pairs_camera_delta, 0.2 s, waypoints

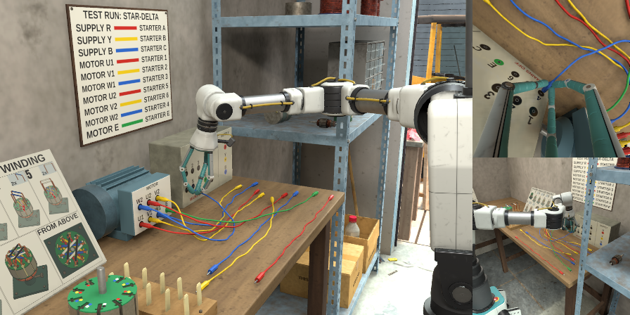R -125 102 1405, -19 91 36, -28 30 -91, 6, tips 0 -14 198, 6 5 197, -6 4 198. Base. Camera 533, -1 -96 -27

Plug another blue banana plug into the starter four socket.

position x=-6 y=-4 z=+2 rotation rx=+0.2 ry=+0.0 rz=+0.6 grip=-2 thumb thumb_x=+1 thumb_y=+21 thumb_z=-8 index index_x=-10 index_y=-16 index_z=-7 middle middle_x=+5 middle_y=-13 middle_z=-4 | base forward=+0 left=+0 turn_left=+0.0
